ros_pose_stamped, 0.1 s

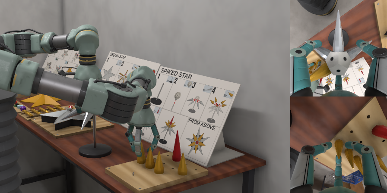R 542 -296 43, 0 0 -100, 7 -100 0, 40, tips 0 -28 146, 24 14 147, -24 14 146. L 502 -70 159, 0 0 -100, 20 98 0, 100, tips 0 59 147, 49 -28 146, -50 -29 146. Base. Camera -465 -1342 595, 68 69 -25, 72 -70 0
right_pose: {position: {x: 0.5416, y: -0.2957, z: 0.0431}, orientation: {x: 0.999, y: 0.034, z: -0.002, w: 0.000}}
right_gripper: {position: 0.0399}
right_thumb: {thumb_x: 0.0000, thumb_y: -0.0282, thumb_z: 0.1463}
right_index: {index_x: 0.0243, index_y: 0.0138, index_z: 0.1466}
right_middle: {middle_x: -0.0242, middle_y: 0.0136, middle_z: 0.1462}
left_pose: {position: {x: 0.5016, y: -0.0703, z: 0.1592}, orientation: {x: -0.100, y: -0.995, z: -0.001, w: 0.001}}
left_gripper: {position: 0.0996}
left_thumb: {thumb_x: 0.0000, thumb_y: 0.0590, thumb_z: 0.1467}
left_index: {index_x: 0.0487, index_y: -0.0283, index_z: 0.1462}
left_middle: {middle_x: -0.0502, middle_y: -0.0290, middle_z: 0.1464}
base: {forward: 0.0000, left: 0.0000, turn_left: 0.000}

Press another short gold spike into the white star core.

right_pose: {position: {x: 0.5414, y: -0.2952, z: 0.0293}, orientation: {x: 0.999, y: 0.034, z: -0.002, w: 0.000}}
right_gripper: {position: 0.0397}
right_thumb: {thumb_x: 0.0000, thumb_y: -0.0275, thumb_z: 0.1463}
right_index: {index_x: 0.0238, index_y: 0.0142, index_z: 0.1466}
right_middle: {middle_x: -0.0243, middle_y: 0.0136, middle_z: 0.1461}
left_pose: {position: {x: 0.5014, y: -0.0702, z: 0.1594}, orientation: {x: -0.100, y: -0.995, z: -0.001, w: 0.001}}
left_gripper: {position: 0.0945}
left_thumb: {thumb_x: 0.0000, thumb_y: 0.0560, thumb_z: 0.1467}
left_index: {index_x: 0.0437, index_y: -0.0253, index_z: 0.1462}
left_middle: {middle_x: -0.0502, middle_y: -0.0293, middle_z: 0.1464}
base: {forward: 0.0001, left: 0.0001, turn_left: 0.000}
